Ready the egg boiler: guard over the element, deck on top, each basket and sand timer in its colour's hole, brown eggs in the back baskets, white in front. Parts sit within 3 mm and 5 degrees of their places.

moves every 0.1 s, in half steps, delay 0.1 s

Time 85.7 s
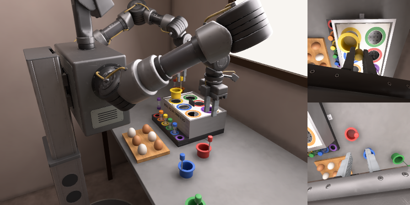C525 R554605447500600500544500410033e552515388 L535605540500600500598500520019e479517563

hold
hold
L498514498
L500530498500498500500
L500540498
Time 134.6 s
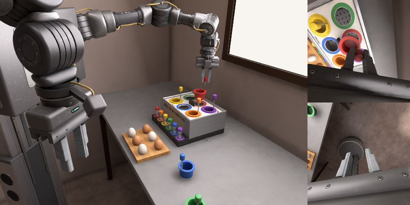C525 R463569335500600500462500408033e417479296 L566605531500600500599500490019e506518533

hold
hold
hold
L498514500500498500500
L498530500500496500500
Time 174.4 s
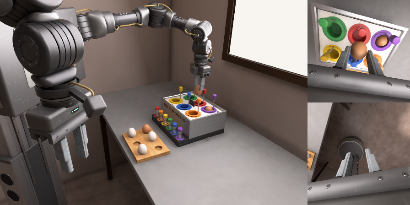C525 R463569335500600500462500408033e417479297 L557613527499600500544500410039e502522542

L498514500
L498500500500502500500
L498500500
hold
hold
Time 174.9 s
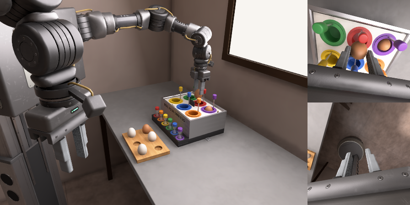C525 R462569335501600500462500408033e417479297 L557617527500600500543500410039e503523541

hold
L506520501
L513542504
L511556504
L506556501
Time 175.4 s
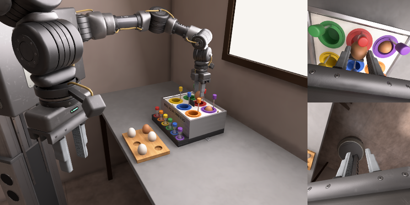C525 R462569335501600500462500408033e417479297 L559624528499600500543500410039e505528538

L502546500
L498532500
L498516500
hold
hold
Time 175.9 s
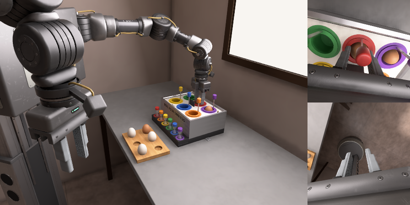C525 R462569335501600500462500408033e417479297 L559631528500600500543500410039e505533537

hold
hold
L500500500500498500510
L500500500500498500507
L500500500500500500500
hold
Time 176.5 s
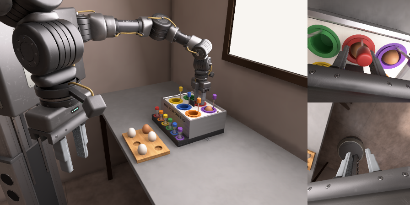C525 R462569335500600500462500408033e417479297 L559631528500600500544500410046e505533537

L500486500
L500462500
L500434500
L498408500
L491402497500498500500
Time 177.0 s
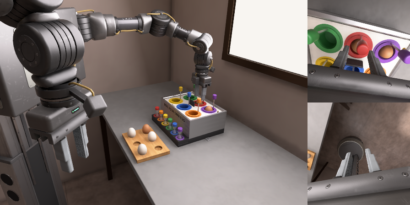C525 R462569335500600500462500408033e418479297 L559616528500600500544500410046e504525540

L483414493500496500500
L461444484500492500500
L435478474500486502500e467480548
L413508465500482502500
L404524461500480500500
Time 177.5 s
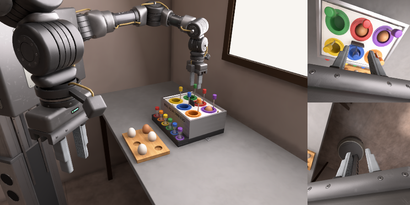C525 R462569335500600500462500407033e418479297 L544608522500600500553500415046e497518550

L400532459500480500500
L402536459498480500500
L402540459498480502500
L404542459500480502500
L402542459500480500500e495520505
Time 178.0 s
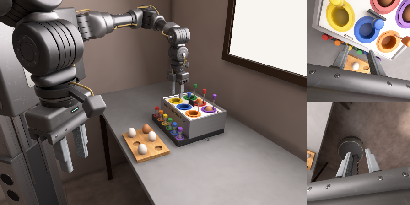C525 R462569335500600500462500408033e418479297 L520618511500600501567500426046e491524558

L404542459498480500500e500516500
L402542459498480500500e507522493
L402540459500480502500
L404544461500480502500
L413550462498482500500
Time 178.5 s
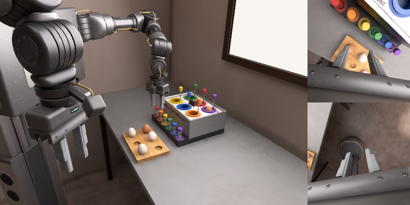C525 R462569335500600500462500408033e417480297 L495629501500600500579500439046e493530555

L430554471498486500500
L457554483500490500500
L481542493
L493522497
hold
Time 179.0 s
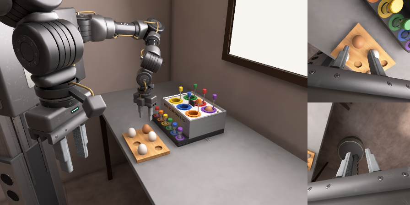C525 R462569335500600500462500407033e417479297 L487639498500600500583500444046e497539550

hold
hold
L500534500
L502564502
L500572502e499540492
L500554500498500500500
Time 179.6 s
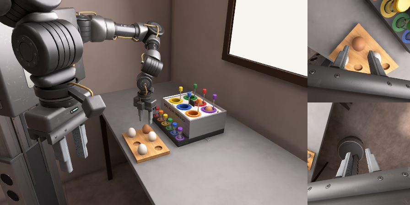C525 R462569335501600500462500408033e417479297 L487649498500600500583500444046e496545548

L500530500
L500510500500500500500
hold
hold
hold
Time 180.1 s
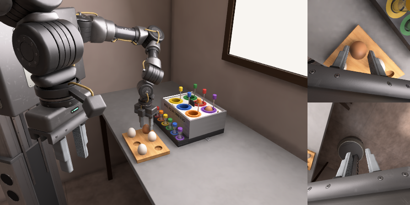C525 R462569335501600500462500408033e418479296 L487652498500600500583500444046e496548548

L500500500500500500496
hold
hold
L500500500500500500496
hold
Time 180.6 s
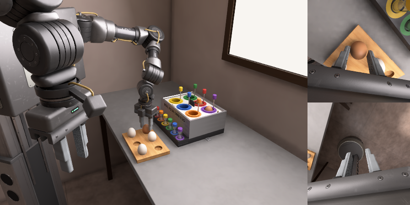C525 R462569335500600500462500408033e418479297 L487653498500600500583500444040e496548548

L500500500500500500496
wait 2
L500486500
L500462502
L511436508500502500500
L528416522500506500500
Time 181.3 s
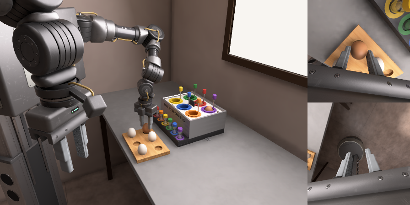C525 R462569335500600500462500408033e418479296 L488646498500600500582500443040e496543550

L549412539500512500500
L563420553500516500500
L574428559500518500500e461444549
L577432560500520500500e466452538
L577434560502520500500
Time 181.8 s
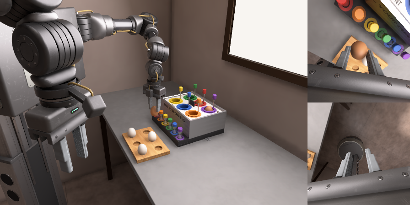C525 R462569335500600500462500408033e418479296 L502627509500600499575500434040e487529562

L577432560502518500500
L577432560500518500500
L577432562500518500500
L577436560502520500500e498468500
L579438562502520500500e508460489
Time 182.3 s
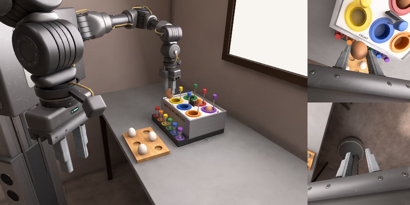C525 R462569335501600500462500408033e418479296 L522610525500600499563500422040e482521566

L581450564502520500500e514464484
L586472567502520500500e526482473
L581510564502520500500e535498466
L574552557502518500500
L551576542502514498500
